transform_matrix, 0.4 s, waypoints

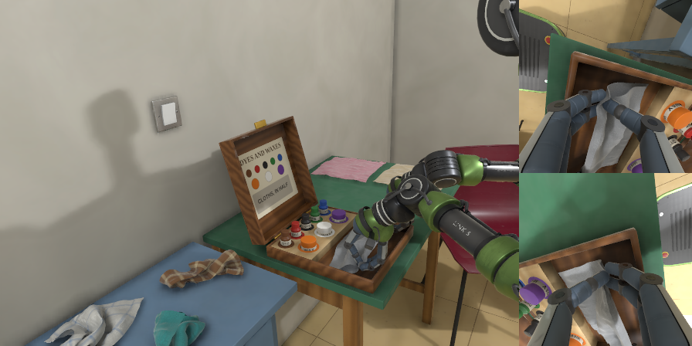R 377 -105 821, 26 0 -97, -94 21 -25, 0, tips 0 -3 142, 12 8 145, -12 6 145. L 377 99 820, 26 -1 -97, 95 20 25, 0, tips 0 5 141, 12 -8 144, -12 -9 145. Base. Camera 62 819 1357, 61 -71 -34, -78 -62 -10
right matrix: -0.206 -0.944 0.259 0.377 -0.977 0.213 0.001 -0.105 -0.056 -0.253 -0.966 0.821; gripper: 0.000; thumb: 0.000 -0.003 0.142; index: 0.012 0.008 0.145; middle: -0.012 0.006 0.145
left matrix: -0.196 0.945 0.261 0.377 0.979 0.204 -0.005 0.099 -0.058 0.254 -0.965 0.820; gripper: 0.000; thumb: 0.000 0.005 0.141; index: 0.012 -0.008 0.144; middle: -0.012 -0.009 0.145
base: 0.000 0.000 0.000

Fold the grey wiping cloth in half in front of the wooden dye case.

right matrix: -0.206 -0.944 0.259 0.371 -0.977 0.213 0.000 -0.105 -0.056 -0.253 -0.966 0.821; thumb: 0.000 0.003 0.139; index: 0.012 0.001 0.142; middle: -0.012 0.000 0.142
left matrix: -0.196 0.945 0.261 0.371 0.979 0.204 -0.005 0.099 -0.058 0.254 -0.965 0.821; thumb: 0.000 -0.001 0.139; index: 0.012 -0.002 0.142; middle: -0.012 -0.002 0.142
